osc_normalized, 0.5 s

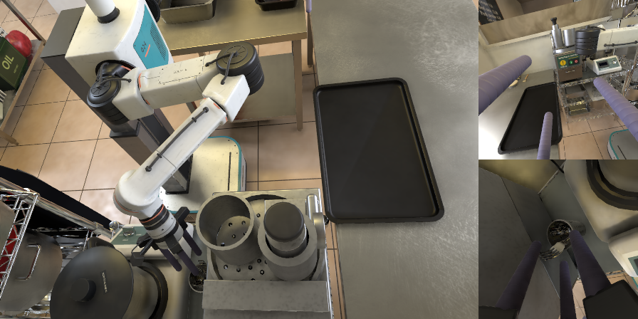R 286 -651 163, 28 -47 -84, -95 -25 -18, 55. L 601 74 359, -7 -100 -7, -100 6 3, 116. Camera 567 -784 940, -18 47 -86, 98 3 -19

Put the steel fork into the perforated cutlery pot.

[-0.097, 0.261, 0.257, 0.222, 0.135, -0.001, 0.05, 0.000, 0.000, 0.000, 0.000, 0.000, 0.000, -1.00]
